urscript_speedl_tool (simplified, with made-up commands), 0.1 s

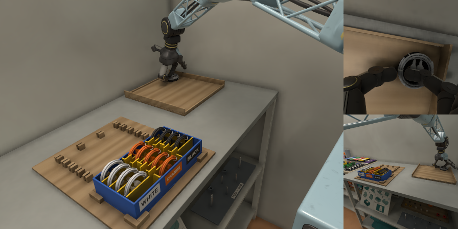R -43 450 1192, -14 95 27, 52 -16 84, 12, tips 0 -19 158, 30 125 157, 0 17 160, -30 124 157. Base. Camera 1339, -3 49 87, 100 5 0

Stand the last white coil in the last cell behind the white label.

speedl(in_tool([0.000, 0.000, 0.000, 0.00, 0.00, 0.00]), a=5)
rq_move(249)
set_thumb([0.000, 0.010, 0.000])
set_index([0.000, 0.000, 0.000])
set_middle([0.000, -0.020, 0.000])
set_ring([0.000, 0.000, 0.000])
set_base([0.000, 0.000, 0.00])
